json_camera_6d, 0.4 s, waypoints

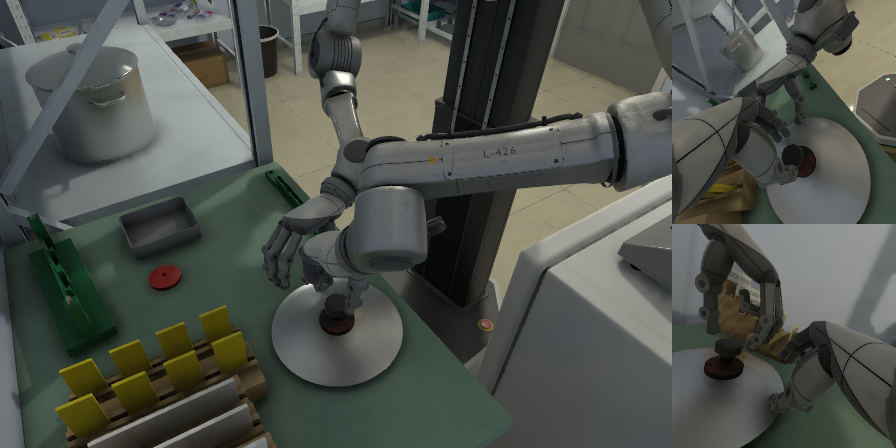R -57 91 788, -16 98 12, -73 -4 -68, 60, tips 12 13 134, 25 90 136, 6 89 135, -11 90 131. L 1 104 711, 0 76 65, 64 49 -59, 47, tips 13 -19 134, 26 -82 135, 7 -83 135, -11 -44 71. Base. Camera 1476, 0 -75 -66
{"right": {"position": [-0.057, 0.091, 0.788], "rotation": [0.665, 0.193, -0.721, -0.729, -0.038, -0.683], "gripper": 0.060, "thumb": [0.012, 0.013, 0.134], "index": [0.025, 0.090, 0.136], "middle": [0.006, 0.089, 0.135], "ring": [-0.011, 0.090, 0.131]}, "left": {"position": [0.001, 0.104, 0.711], "rotation": [0.766, -0.416, 0.489, 0.642, 0.494, -0.586], "gripper": 0.047, "thumb": [0.013, -0.019, 0.134], "index": [0.026, -0.082, 0.135], "middle": [0.007, -0.083, 0.135], "ring": [-0.011, -0.044, 0.071]}, "base": [0.000, 0.000, 0.000]}

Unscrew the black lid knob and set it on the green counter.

{"right": {"position": [-0.057, 0.094, 0.791], "rotation": [0.663, 0.186, -0.725, -0.732, -0.040, -0.680], "gripper": 0.068, "thumb": [0.011, 0.006, 0.134], "index": [0.025, 0.090, 0.136], "middle": [0.006, 0.089, 0.135], "ring": [-0.011, 0.090, 0.131]}, "left": {"position": [0.001, 0.101, 0.713], "rotation": [0.975, 0.144, -0.172, -0.224, 0.642, -0.733], "gripper": 0.047, "thumb": [0.014, -0.019, 0.134], "index": [0.026, -0.081, 0.135], "middle": [0.007, -0.083, 0.135], "ring": [-0.011, -0.044, 0.070]}, "base": [0.000, 0.000, 0.000]}
